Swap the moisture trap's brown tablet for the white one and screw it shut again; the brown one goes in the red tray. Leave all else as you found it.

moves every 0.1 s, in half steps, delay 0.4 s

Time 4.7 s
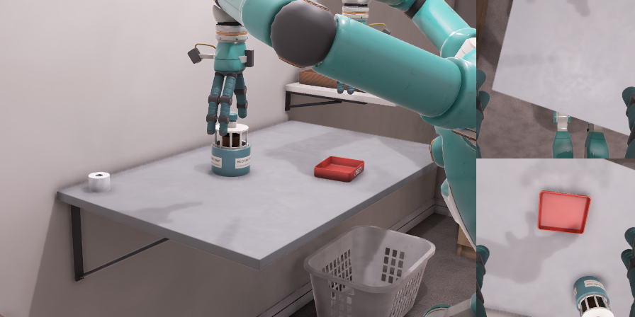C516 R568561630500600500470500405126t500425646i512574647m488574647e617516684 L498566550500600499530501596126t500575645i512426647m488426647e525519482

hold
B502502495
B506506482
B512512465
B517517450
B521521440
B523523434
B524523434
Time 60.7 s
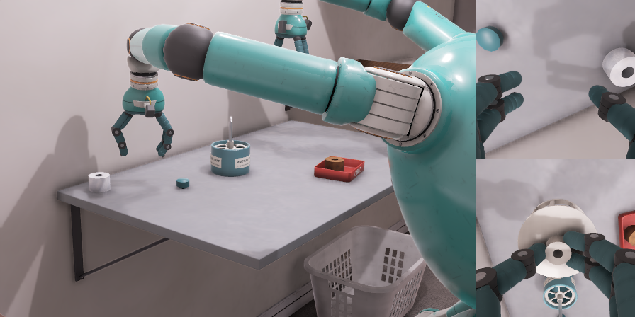C516 R534562673500600500579500438015t500484645i512515646m488516646e606522673 L446595594493599514405498468064t500541645i512460646m488460646e482531519

L451520486503478500500
L471526493501486501500
L487520497
hold
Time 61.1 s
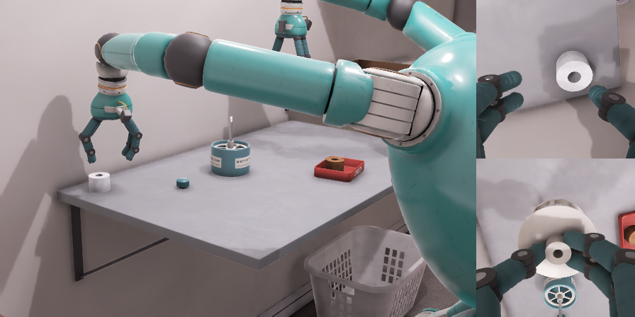C516 R534562673500600500579500438015t500484645i512515646m488516646e606522673 L429597590490599513417500444064t500541645i512460646m488460646e482535523

hold
hold
L503512503
L506524502
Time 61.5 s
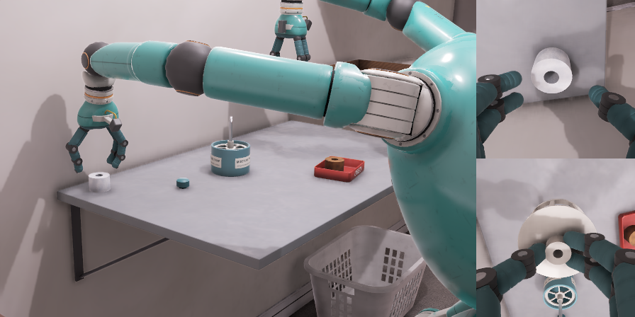C516 R534562673500600500579500438015t500484645i512515646m488516646e606522673 L424601588489599513423500437064t500541645i512460646m488460646e482539527

L506532502
L503532500
L501528501
L501518501
L500510500
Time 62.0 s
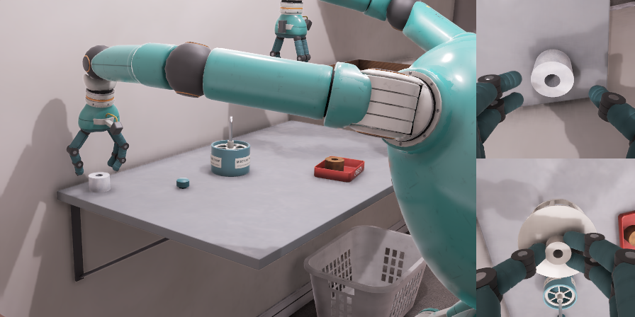C516 R534562673500600500579500438015t500484645i512515646m488516646e606522673 L425603588489598513422500437064t500541645i512460646m488460646e482540526

hold
hold
hold
Lt500491500i500508500m500508500
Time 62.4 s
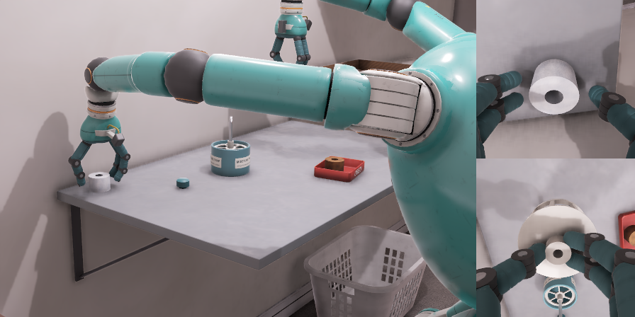C516 R534562673500600500579500438015t500484645i512515646m488516646e606522673 L425609588489598513423500437064t500541645i512460646m488460646e482543526

Lt500488500i500512500m500512500
Lt500488500i500512500m500512500
Lt500499500i500501500m500501500
Lt500495499i500504500m500504500
Lt500497500i500503500
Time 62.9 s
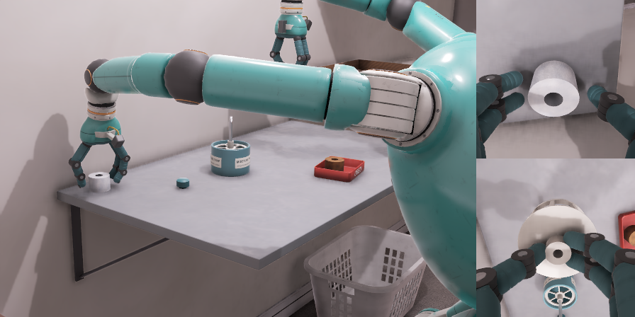C516 R534562673500600500579500438015t500484645i512515646m488516646e606522673 L425609588489598513422500437057t500538645i512463646m488464646e482543526

Lt500496500i500503500m500503500
Lt500491498i500507499m500507499
Lt500485495i500511497m500511497
Lt500485495i500512497m500512497
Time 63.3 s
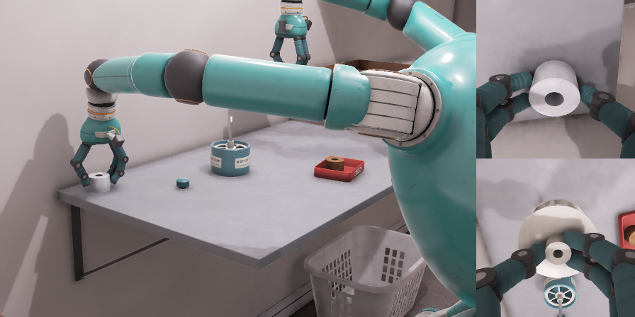C516 R534562673500600500579500438015t500484645i512515646m488516646e606522673 L425609588489598513422500437042t500530645i512470646m488471646e482543526

L500492500t500484495i500514497m500513497
L500478500
L503460503m500512497
L507444504500502500500
Re500498500 L528438514500508500500e505460494
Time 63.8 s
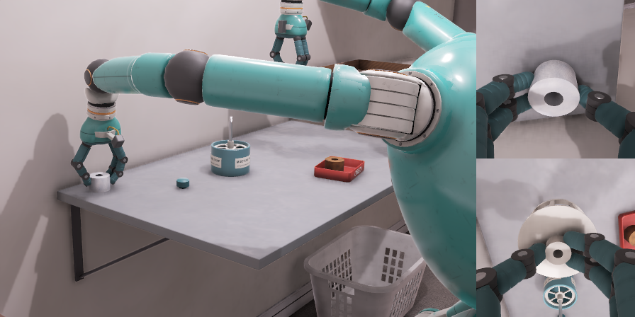C516 R534562673500600500579500438015t500484645i512515646m488516646e606522673 L425609588489598513422500437036t500526645i512473646m488474646e482543526

L559446530500516500500e504458490
L581456545500522500500e505462491
L589464547499526499500
L591462548500526500500
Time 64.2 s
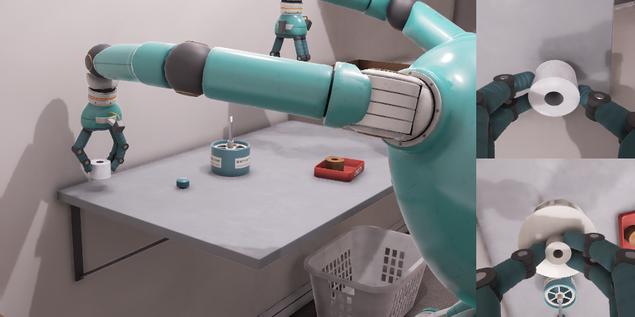C516 R534562673500600500579500438015t500484645i512515646m488516646e606522673 L426600589489598514422500438036t500526645i512473647m488474646e482539526

L591466548500526500500
L591464548501526499500
L592464550500526497500
L591464548499524499500
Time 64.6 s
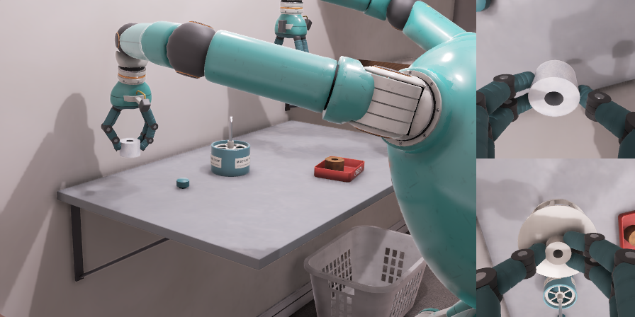C516 R534562673500600500579500438015t500484645i512515646m488516646e606522673 L443591599491598515412500452036t500526645i512473647m488474646e483531524

L591466548500526500500
L589464550501526499500
L591464548500526500500e521476540
L589464547500524500500e524474542
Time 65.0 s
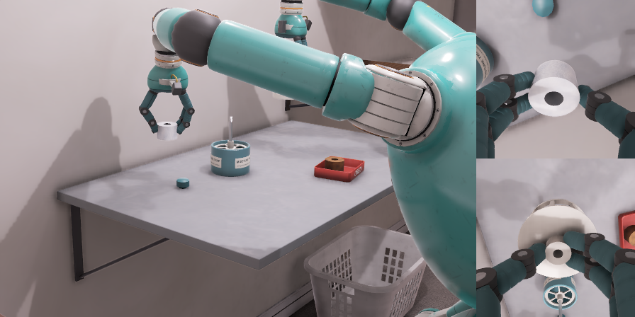C516 R534562673500600500579500438015t500484645i512515646m488516646e606522673 L463583609494599516405500469036t500526645i512473647m488474646e485526527

L585468546501524499500e524480542
L569478537501520499500
L547492525500514500500
L525502514
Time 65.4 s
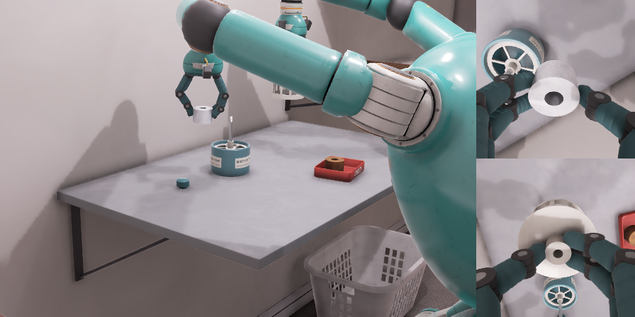C516 R534562673500600500579500438015t500484645i512515646m488516646e606522673 L482576620497598517401499488036t500526645i512473647m488474646e489522535

L509502505499502499500
hold
L500500500
hold
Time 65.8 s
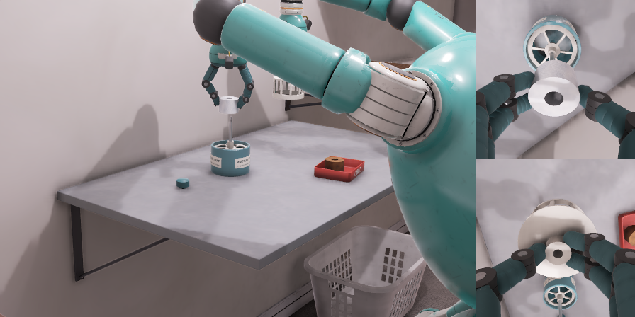C516 R534562673500600500579500438015t500484645i512515646m488516646e606522673 L495572627500598517400499501036t500526645i512473647m488474646e493519542

L500510500
L500530500
L497550500
L499562501
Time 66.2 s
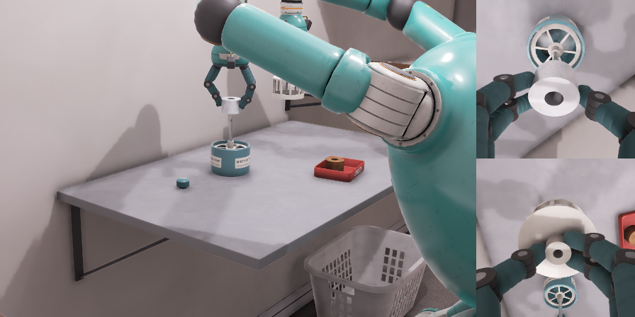C516 R534562673500600500579500438015t500484645i512515646m488516646e606522673 L496572627500599517400500501036t500526645i512473647m488474646e493519543

L500560500
L501550499
L500534500
L500514500
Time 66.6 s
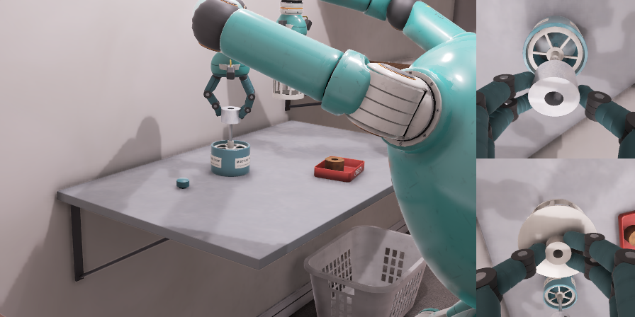C516 R534562673500600500579500438015t500484645i512515646m488516646e606522673 L496580627500599517400500501036t500526645i512473647m488474646e492522543

hold
hold
hold
hold
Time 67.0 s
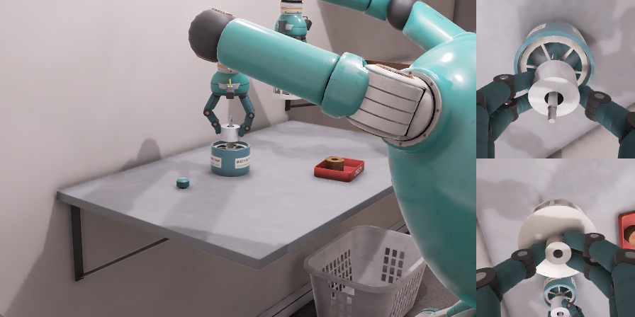C516 R534562673500600500579500438015t500484645i512515646m488516646e606522673 L496590627500599517400500501036t500526645i512473647m488474646e491527544

L500500500
L500502500
L500506500
L500508500
L500512500
L500516500
L500518500
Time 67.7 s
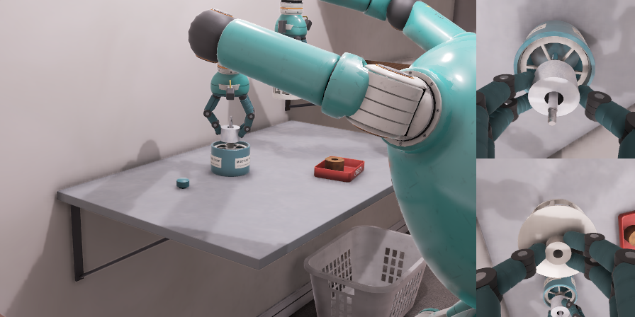C516 R534562673500600500579500438015t500484645i512515646m488516646e606522673 L496590627500599517400500501036t500526645i512473647m488474646e491527544

L500518500
hold
hold
hold
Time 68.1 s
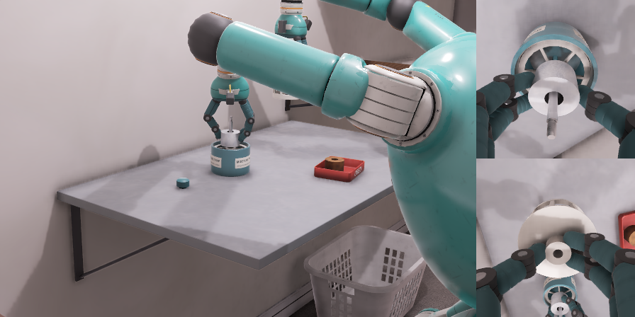C516 R534562673500600500579500438015t500484645i512515646m488516646e606522673 L496593627500599517400500501036t500526645i512473647m488474646e490528544

L500504500t500489497i500510497m500509498
R499500499 L500502500t500496499i500504499m500503499
R488500487 L500486500t500501500i500499500m500499500
R474500469 L500464500t500502500i500498500m500498500
R460500451e463492481 L500434500t500503500i500497500m500497500
R451500438e452488473 L498422496t500504500i500496500m500496500
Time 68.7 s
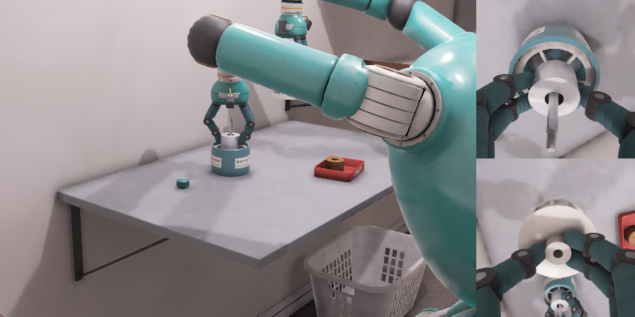C516 R534562673500600500579500438015t500484645i512515646m488516646e606522673 L496595628500599517400500501036t500527645i512473646m488474646e490529544

R443500428 L485440481497496500500t500507500i500493500m500493500
R439504427 L468472461494490500500m500494500
R437502426501500501500 L456510445493484499500i500496500
R439500424 L449536437491482498500e480506456
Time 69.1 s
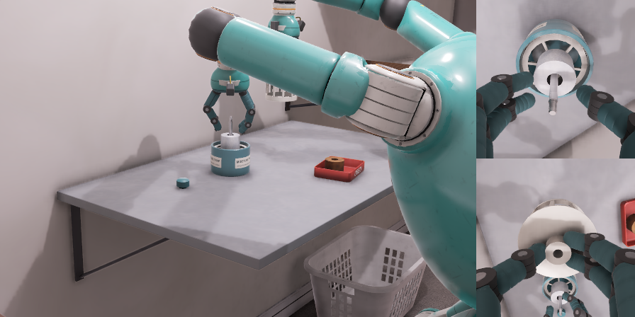C516 R527562665500600500579500438015t500484645i512515646m488516646e601522671 L496585627500599517400500501041t500530645i512471647m488472646e491526544

R439500424 L448550432489482498500
R440502426e438492440 L448550432489482498500
R443502431 L448550432489482498500
R448500438 L449548434490482499500
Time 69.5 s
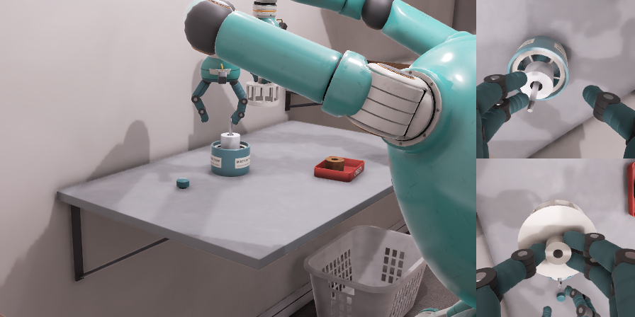C516 R514562649500600501579501438015t500484645i512515646m488516646e588521663 L489582618499599513400500493053t500535645i512465647m488466646e489523538

R460502451 L455552442490484499500
R474502466 L463554454492486501500
R488500484 L479548473
L492538491
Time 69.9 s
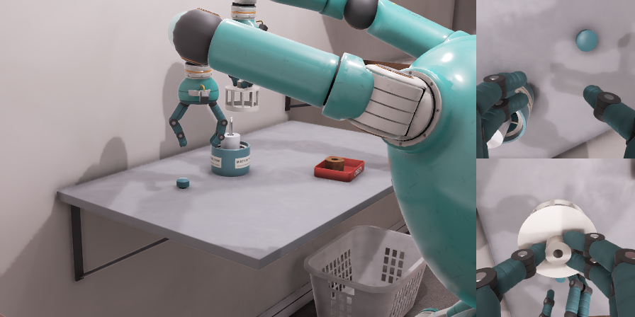C516 R502563634500600501579501438015t500484645i512515646m488516646e575520651 L477592603500600505402501479054t500536645i512465647m488465646e485526528

L499520499500500500500
L500508500
L500500500
hold
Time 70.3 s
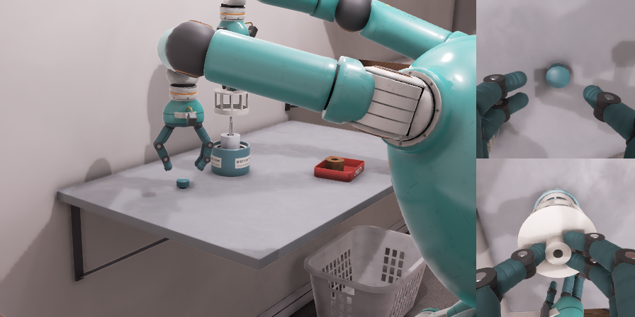C516 R497563628500600501579501438015t500484645i512515646m488516646e569521643 L471603595500600500404500471054t500536645i512465647m488465646e483530523

R499504501 L500500500t500497500i500504500m500503500
R499518501501500499500 L497510500i500503500
R500536500 L496520499i500503500
R499550499 L496526499t500496500i500504500m500503500
R499554501 L499526499t500489498i500508498m500508498
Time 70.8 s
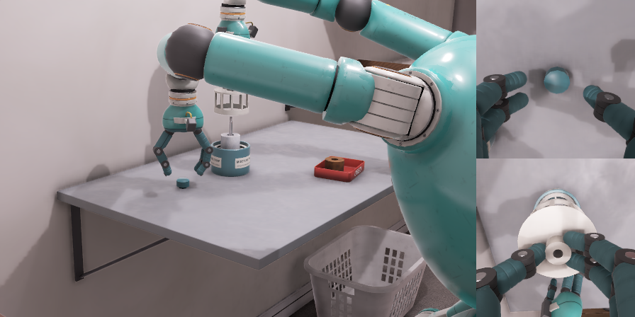C516 R497563628499600501579501438015t500484645i512515646m488516646e569521643 L471605595500600500404500471054t500536645i512465647m488465646e483532523

R500544500e501518511 L500522500t500500501i500501500m500500501
R500530500e502510507 L500516500t500503501m500498501
R500518500e502504504
R500514500 L500502500
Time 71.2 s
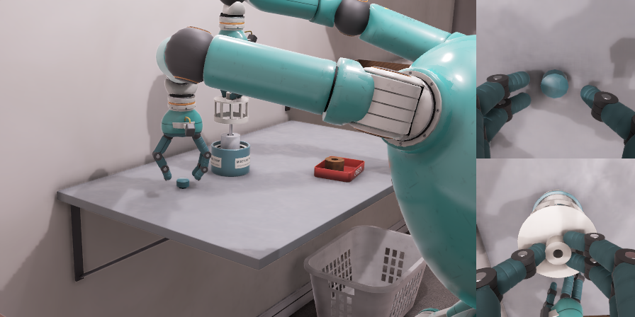C516 R497569628500600501579501438015t500484645i512515646m488516646e568524644 L470608595500600500404500471048t500533645i512468647m488468646e482533523

R500512500 Li500499500
R500510500
R500506500
hold
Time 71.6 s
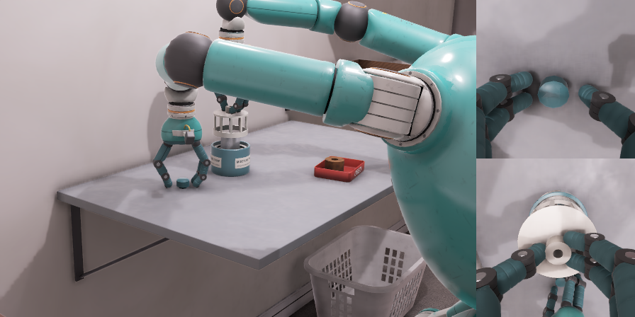C516 R497577628500600501579501438015t500484645i512515646m488516646e569527646 L470612594500600500404500471046t500532646i512470646m488469647e482535523

hold
R500498500
hold
hold
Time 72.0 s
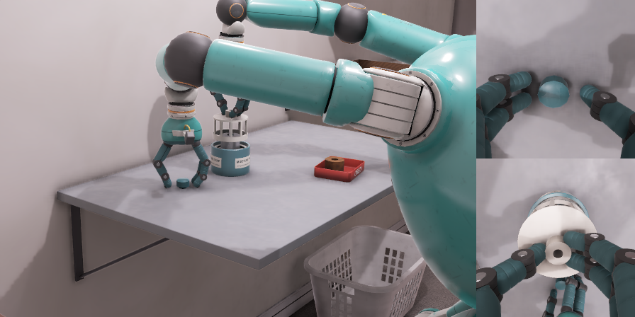C516 R497579628500600501579501438015t500484645i512515646m488516646e569528647 L470612595500600500404500471047t500533646i512469647m488469647e482535523

R500508500 Lt500491500i500508500m500509500
R500518500 Lt500488500i500512500m500513500
R500522500 Lt500487500i500512500m500513500
R500518500 Lt500497499i500502500m500503499
R500516500 Lt500492498i500506499m500506498
R500512500 Lt500487495i500510497m500510496
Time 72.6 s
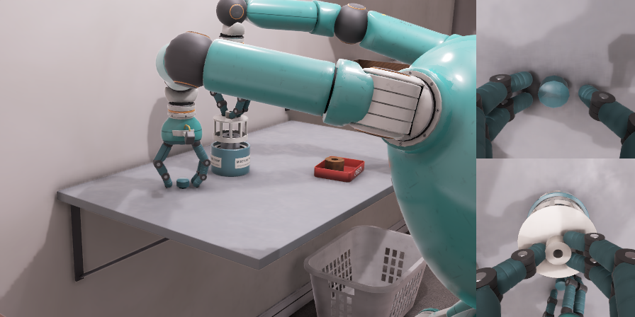C516 R497580628500600501579501438015t500484645i512515646m488516646e569528647 L470612594500600500404500471040t500529646i512472647m488472647e482535523

R500510500 L500494500t500483494i500513496m500513496
R500510500 L500486500t500485494
L500474500i500512496m500512496
L500470500
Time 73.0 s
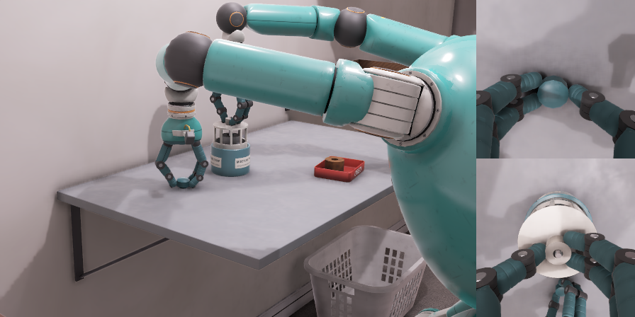C516 R497584628500600501579501438015t500484645i512515646m488516646e569530648 L470612594500600500404500471023t500520645i512480646m488480646e482535523

L500480500
hold
hold
R500504500t500510497i500492497m500492498
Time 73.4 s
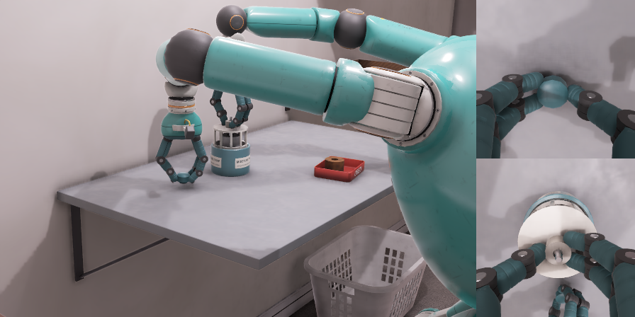C516 R497585628500600501579501438015t500484645i512515646m488516646e569531648 L470608594500600500404500471020t500518645i512481646m488482646e482534523

Rt500503499i500497499m500497499
R500506500t500499500i500501500m500501500
R500502500t500498500i500502500m500502500 L500498503499498499500
R500486500t500497500i500503500m500503500 L508482512499490499500e506484511
R501466501t500496500i500504500m500504500 L516464525500480500500
R512446513t500489500i500510500m500511500 L524442540500468500500
R524440530m500509501e527466518 L531428549500460500500
R540454551i500507501e542470537 L536420559500456500500
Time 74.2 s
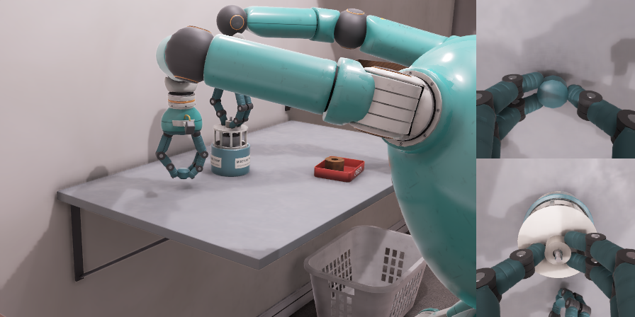C516 R497585628500600501579501438018t500482645i512517646m488518646e569531648 L470606594500600500404500471020t500518645i512481646m488482646e483533523

R554470566i500504501e554482553 L539420561500452500500
R561478576499500499500e559490557 L542426567500446500500
R561478576e563490553 L544434571500442500500
R561478573e562492547 L546446572499440499500
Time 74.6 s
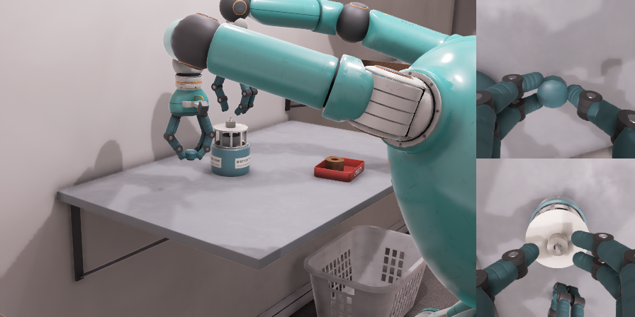C516 R499576631500600501579501438035t500473645i512525646m488526646e571527649 L475595602500600500413500451020t500518645i512481646m488482646e485527529

R561478573e564494543 L544456568500442500500
R560478574e562492536 L536476553500456500500
R558478573 L522490535500470500500
R555480567 L510498516
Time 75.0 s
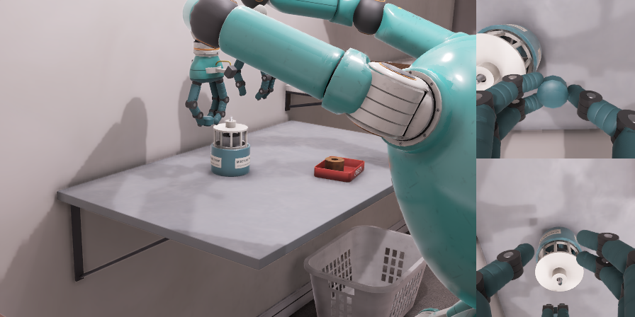C516 R511570646500600501579500438040t500470645i512528647m488528647e584523661 L484579616500600500438500421020t500518645i512481646m488482646e493519543

R550482561 L503500505500496500500
R538486547500500500500
R527490532
R512496516
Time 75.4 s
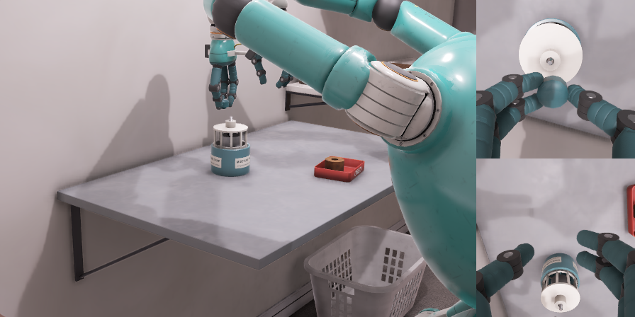C516 R524565662500600500579500438041t500470645i512528647m488528647e597522669 L491573628500600500468500405020t500518645i512481646m488482646e501517555

R503498505
R500500500
hold
L501500499
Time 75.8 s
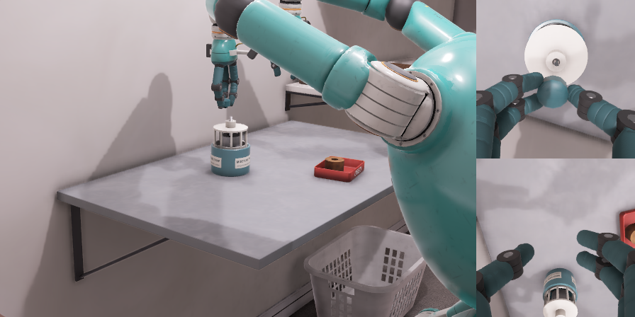C516 R533562672500600500579500438041t500470645i512528647m488528647e606522673 L492573629500600500470500405020t500518645i512481646m488482646e502517555

L511508494
L522516490
L519520490
L512518492
L505514497
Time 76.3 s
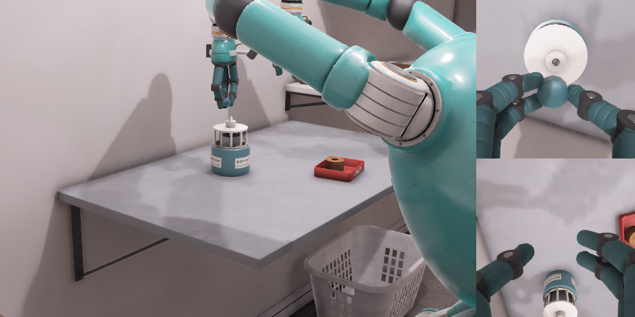C516 R534562673500600500579500438041t500470645i512528647m488528647e606522673 L492573629500600500470500405020t500518645i512481646m488482646e502517555

L500512500
L500510500
L500510500
L500512500
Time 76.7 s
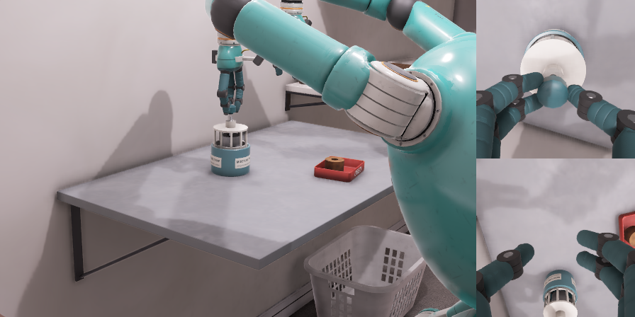C516 R534562673500600500579500438041t500470645i512528647m488528647e606522673 L495576627500600500470500405020t500518645i512481646m488482646e500517553

L500514500
hold
hold
L500504500
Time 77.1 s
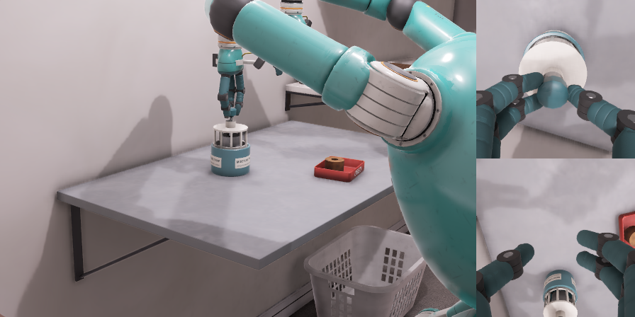C516 R534562673500600500579500438041t500470645i512528647m488528647e606522673 L495578627500600500470500405020t500518645i512481646m488482646e499518553

L501494501
L503494500
L503496500
L501502501
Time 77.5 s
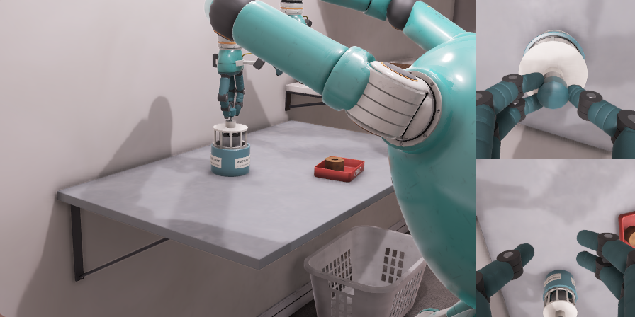C516 R534562673500600500579500438041t500470645i512528647m488528647e606522673 L495578627500600500470500405020t500518645i512481646m488482646e499518553

L501508501
L500512500
L499512499
hold
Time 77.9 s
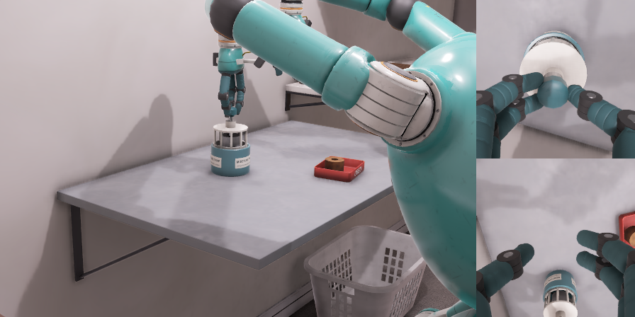C516 R534562673500600500579500438041t500470645i512528647m488528647e606522673 L496577627500600500470500405020t500518645i512481646m488482646e500518553

L500502500
hold
hold
L500504500500526500500t500479490i500518493m500516494
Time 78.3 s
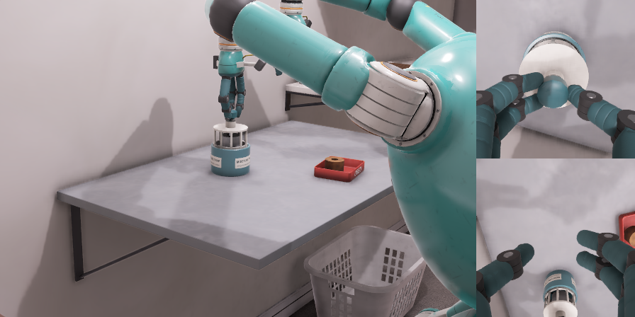C516 R534562673500600500579500438041t500470645i512528647m488528647e606522673 L496579627500600500470500405020t500518645i512481646m488482646e499519553

L500506503500556500500t500476489i500520492m500518493
L500506503500584500500
L501506501501604501500
L501506501501612501500m500517494
L501506501499614501500
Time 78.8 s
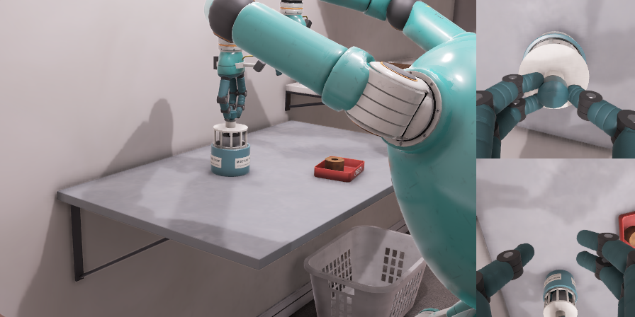C516 R534562673500600500579500438041t500470645i512528647m488528647e606522673 L496580627500600500458500409019t500518644i512481646m488483646e499519553

L501506501499614501500
L503506500500614500500
L503506500500614500500e497508500
L503506500500614500500
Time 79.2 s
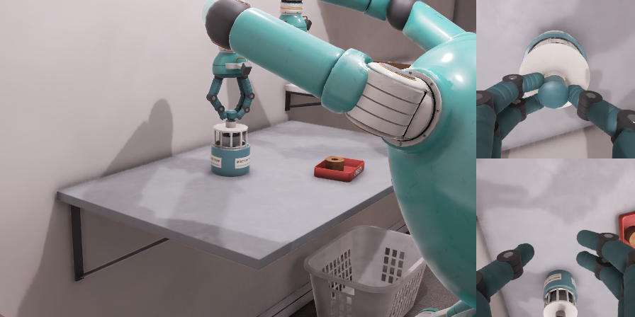C516 R534562673500600500579500438041t500470645i512528647m488528647e606522673 L496580627500600501408500462019t500518644i512482646m488483646e498522553

L501506499499614501500
L501506499500614500500
L501506499500614500500
L501506499501614501500
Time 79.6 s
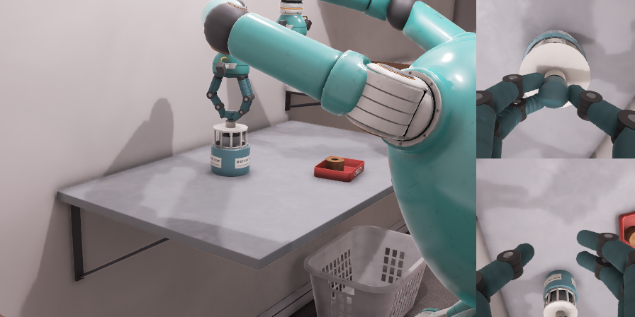C516 R534562673500600500579500438041t500470645i512528647m488528647e606522673 L496580628500600500410500543019t500518644i512482645m488483646e497524553

L500506497501614501500
L500506497500614500500
L500506497500614500500
L500506497501614501500
